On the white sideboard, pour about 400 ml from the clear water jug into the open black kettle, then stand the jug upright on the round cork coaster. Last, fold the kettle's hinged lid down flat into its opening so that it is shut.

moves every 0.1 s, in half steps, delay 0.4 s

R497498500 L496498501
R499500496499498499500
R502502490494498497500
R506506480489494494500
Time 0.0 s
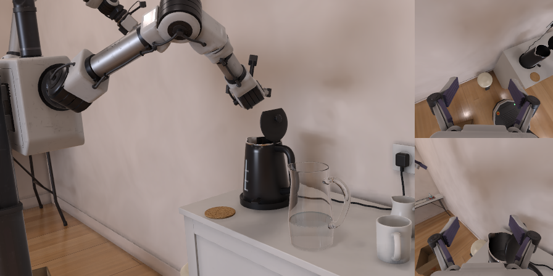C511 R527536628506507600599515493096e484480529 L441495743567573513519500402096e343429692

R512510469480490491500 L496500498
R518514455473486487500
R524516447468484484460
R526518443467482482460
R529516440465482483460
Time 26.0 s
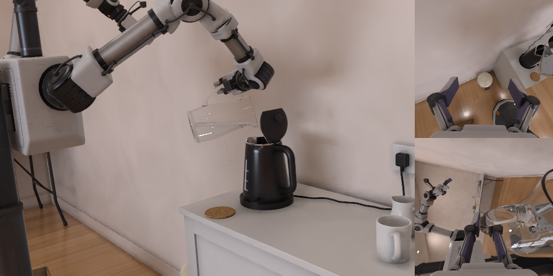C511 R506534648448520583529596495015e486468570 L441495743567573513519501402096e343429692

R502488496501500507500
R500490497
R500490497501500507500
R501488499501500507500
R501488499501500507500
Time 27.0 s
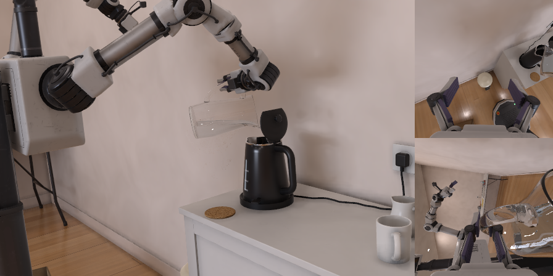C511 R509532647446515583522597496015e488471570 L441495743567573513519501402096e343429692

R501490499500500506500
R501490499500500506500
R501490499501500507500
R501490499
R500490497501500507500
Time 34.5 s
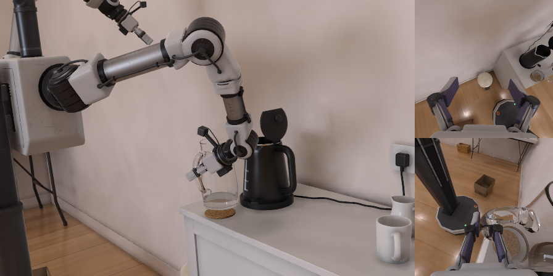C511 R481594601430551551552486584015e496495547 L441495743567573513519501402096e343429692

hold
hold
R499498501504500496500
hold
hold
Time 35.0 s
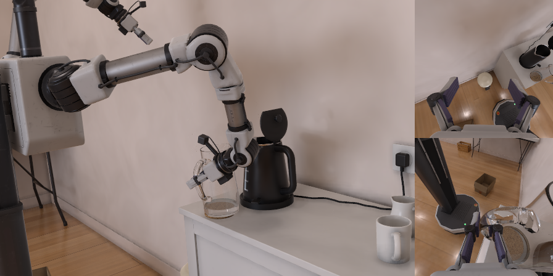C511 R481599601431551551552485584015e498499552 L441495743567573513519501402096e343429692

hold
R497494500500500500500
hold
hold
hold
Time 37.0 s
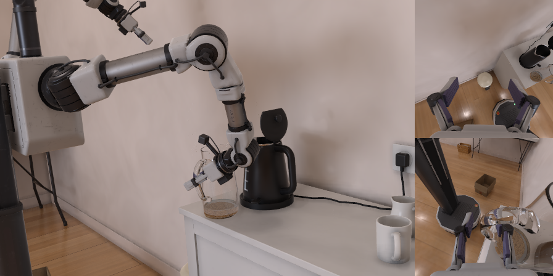C511 R481599601430550551552487584044e498499552 L441495743567573513519501402096e343429692

R540466470502502496500
R553458466502504496500
R566448468504506496500
R576442475506510494500
R584438487507514490500
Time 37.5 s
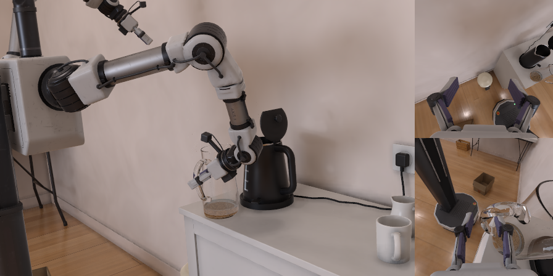C511 R485596598432552552552483584044e497498547 L441495743567573513519500402096e343429692

R589434498509516489500
R589434509509514489500
R589434518509514492500
R588436526509512492500
R588438532507512493500
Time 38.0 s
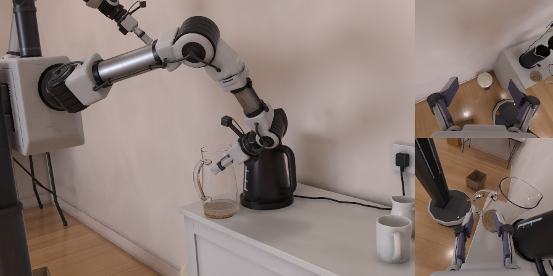C511 R504583592440553560557476578044e492495535 L441495743567573513519500402096e343429692

R589438539507512493500
R586442545507510493500
R585444552507510490500
R582446557506510492500
R576452560507512493500
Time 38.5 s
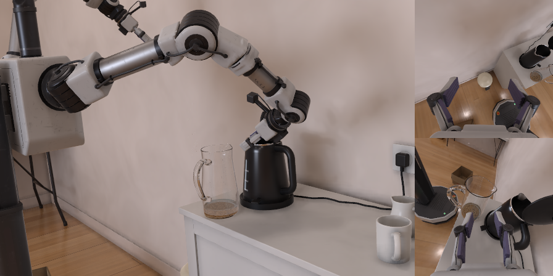C511 R527568597451553569563467570044e493491541 L441495743567573513519501402096e343429692

R565460557507512493500
R550472549504510493500
R532480536503506494500
R515488524503504497500
hold
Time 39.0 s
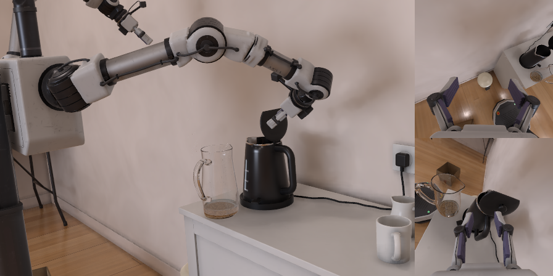C511 R548555609460552576567460563044e498494558 L441495743567573513519501402096e343429692

R498496504501502499500
R496498501
hold
R494498503
R491502508500500503500
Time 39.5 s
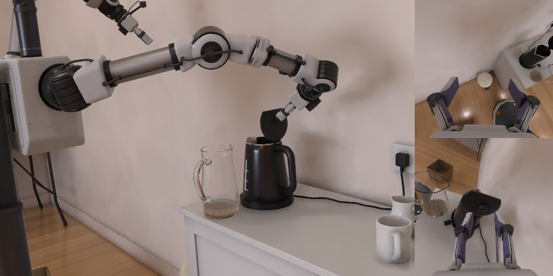C511 R555552616464551578568457560044e499499565 L441495743567573513519501402096e343429692

R487506515501500504500
R481516526
R479520533
R478522535
R479518531
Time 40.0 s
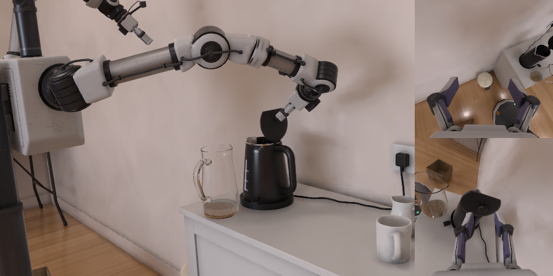C511 R554553617464551578568457559044e499499565 L441495743567573513519501402096e343429692

R484512524
R490506515
hold
R496500501
hold
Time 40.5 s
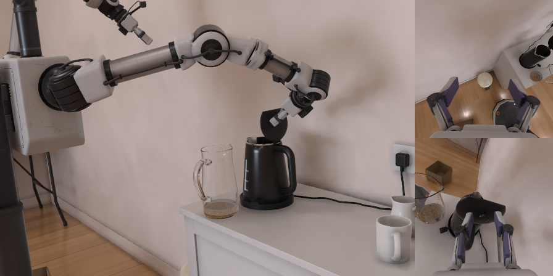C511 R551558624463550579569458559044e499498569 L441495743567573513519501402096e343429692

R496498498500500500473
hold
hold
R496496501
hold
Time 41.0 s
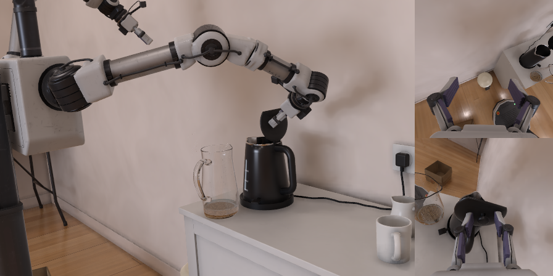C511 R550559626464550579569458559044e499498570 L441495743567573513519501402096e343429692

R496496501500500500492
R496496504496498498500
R491496508493496496500
R484496518487494493500
R477496528479490490500
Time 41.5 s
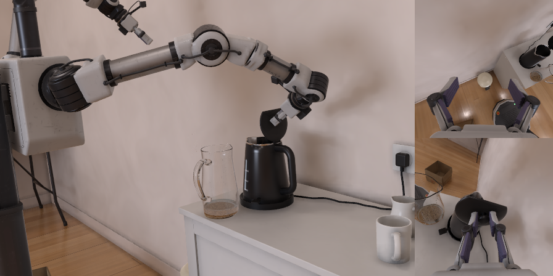C511 R550559625463550578569458559023e499498570 L441495743567573513519501402096e343429692

R471498536473488487500
R469502537469488485500
R471506536469488485500
R472510535468488486500
R472514532466488488500
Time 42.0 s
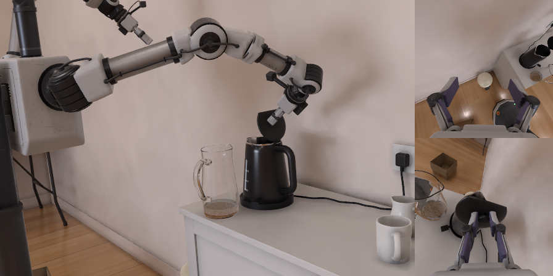C511 R547559629463561570563461567023e498493573 L441495743567573513519501402096e343429692

R472520532464490488500
R474524530465492489500
R477524528468494489500
R480524522471496492500
R483522517475498494500
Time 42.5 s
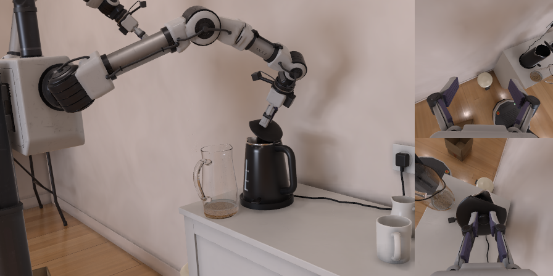C511 R541563637466582546551476582023e493484584 L441495743567573513519501402096e343429692

R487518512482498495500
R490516510485498495500
R490512507487498495500
R491508505490500498500
R493504504
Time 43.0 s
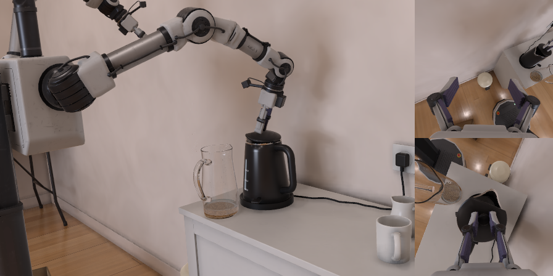C511 R537569643471593521547494588023e489484598 L441495743567573513519501402096e343429692

hold
hold
R497498500500500500500
hold
hold
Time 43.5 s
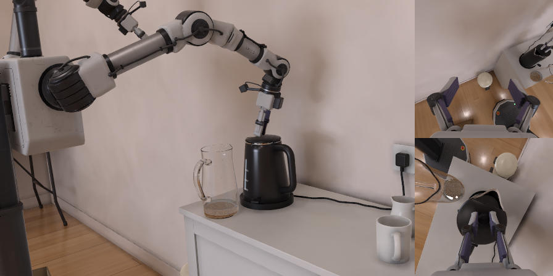C511 R537572644473596513546501589023e488485603 L441495743567573513519501402096e343429692

hold
R494498503500500500528
R493498504500500503500
R494492503
R499482499
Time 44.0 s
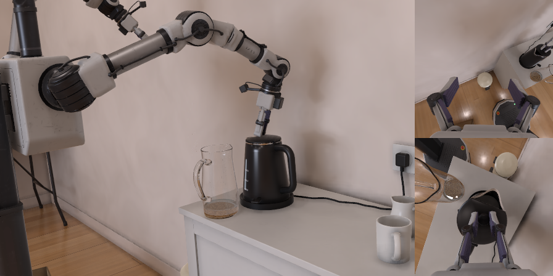C511 R537572644474596513547501589023e488486603 L441495743567573513519501402096e343429692

R506462494
R510446490
R516428488
R519418488
R519416491
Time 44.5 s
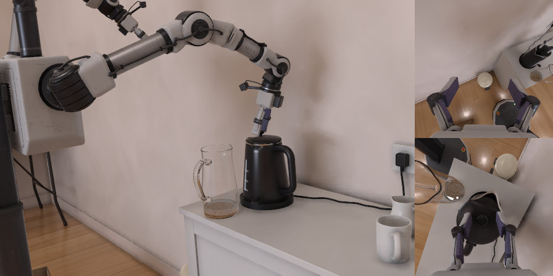C511 R537570644473595513546502589051e488486603 L441495743567573513519500402096e343429692

R514428492
R509448492
R504466493
R500484497
hold
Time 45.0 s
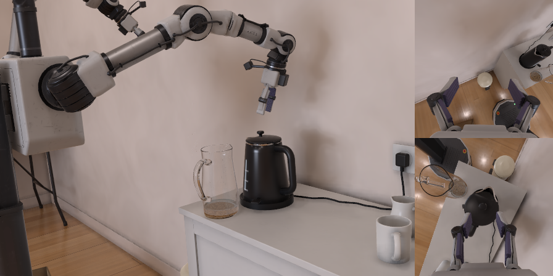C511 R542552642473595513547501589051e487482600 L441495743567573513519501402096e343429692

hold
R496498498
hold
hold
hold
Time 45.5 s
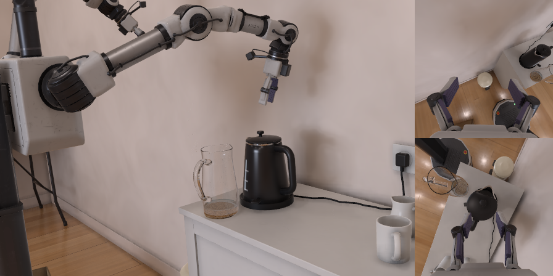C511 R543546641472595513547502588051e487482600 L441495743567573513519500402096e343429692

R496500498
hold
hold
hold
hold
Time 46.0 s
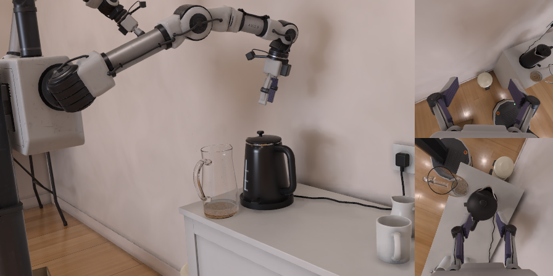C511 R543546641472595513547502589051e487482600 L441495743567573513519500402096e343429692

hold
hold
hold
hold
hold
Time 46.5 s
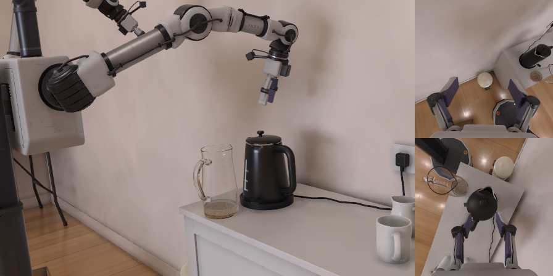C511 R543546641472595513547502589051e487482600 L441495743567573513519500402096e343429692

hold
hold
hold
hold
hold
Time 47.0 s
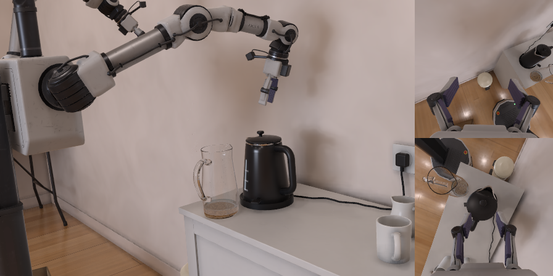C511 R543546641472595513547502589051e487482600 L441495743567573513519500402096e343429692

hold
hold
hold
hold
hold
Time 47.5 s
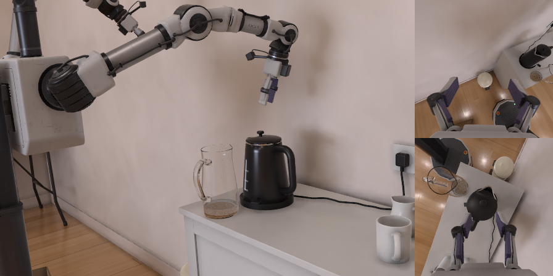C511 R543546641472595513547502589051e487482600 L441495743567573513519500402096e343429692

done
